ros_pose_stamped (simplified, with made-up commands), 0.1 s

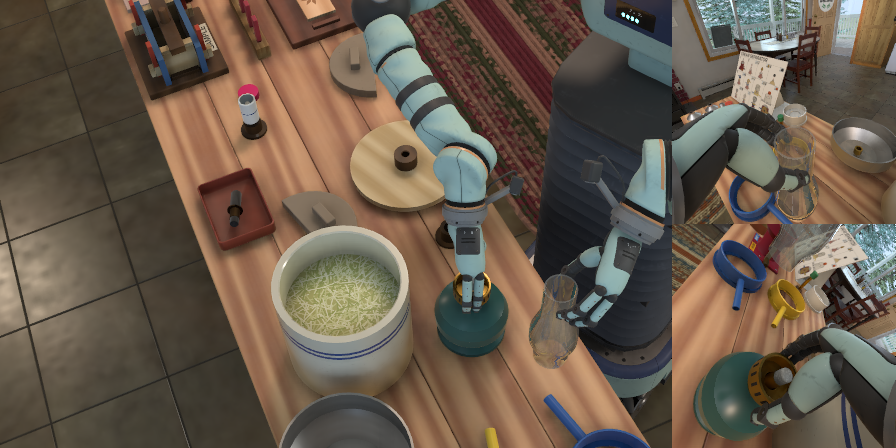R 555 -8 128, -1 -2 -100, 79 61 -2, 66, tips 12 0 104, 18 79 105, 3 78 105. L 594 164 314, 41 -49 -77, -76 -65 1, 36, tips 13 -14 105, 18 -63 105, 3 -62 106. Base. Camera 1182 441 1367, -38 -45 -81, -66 75 -10
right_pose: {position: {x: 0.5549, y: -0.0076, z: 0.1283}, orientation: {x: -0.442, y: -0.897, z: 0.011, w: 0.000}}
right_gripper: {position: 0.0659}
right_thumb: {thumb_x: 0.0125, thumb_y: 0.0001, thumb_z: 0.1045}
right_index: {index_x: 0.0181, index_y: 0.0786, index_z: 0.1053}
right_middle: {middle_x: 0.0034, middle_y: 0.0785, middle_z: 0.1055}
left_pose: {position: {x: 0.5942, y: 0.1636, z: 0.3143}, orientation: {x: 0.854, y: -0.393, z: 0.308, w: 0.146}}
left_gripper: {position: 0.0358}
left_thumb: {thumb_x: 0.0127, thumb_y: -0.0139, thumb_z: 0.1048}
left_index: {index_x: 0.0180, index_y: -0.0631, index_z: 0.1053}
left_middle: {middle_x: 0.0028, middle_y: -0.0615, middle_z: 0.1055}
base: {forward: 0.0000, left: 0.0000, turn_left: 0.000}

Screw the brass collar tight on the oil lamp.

right_pose: {position: {x: 0.5571, y: -0.0069, z: 0.1287}, orientation: {x: -0.245, y: -0.969, z: 0.005, w: 0.001}}
right_gripper: {position: 0.0662}
right_thumb: {thumb_x: 0.0128, thumb_y: 0.0002, thumb_z: 0.1045}
right_index: {index_x: 0.0181, index_y: 0.0784, index_z: 0.1053}
right_middle: {middle_x: 0.0034, middle_y: 0.0784, middle_z: 0.1055}
left_pose: {position: {x: 0.5942, y: 0.1641, z: 0.3145}, orientation: {x: 0.854, y: -0.393, z: 0.308, w: 0.146}}
left_gripper: {position: 0.0208}
left_thumb: {thumb_x: 0.0135, thumb_y: -0.0257, thumb_z: 0.1025}
left_index: {index_x: 0.0178, index_y: -0.0555, index_z: 0.1042}
left_middle: {middle_x: 0.0035, middle_y: -0.0578, middle_z: 0.1042}
base: {forward: -0.0002, left: 0.0000, turn_left: 0.000}
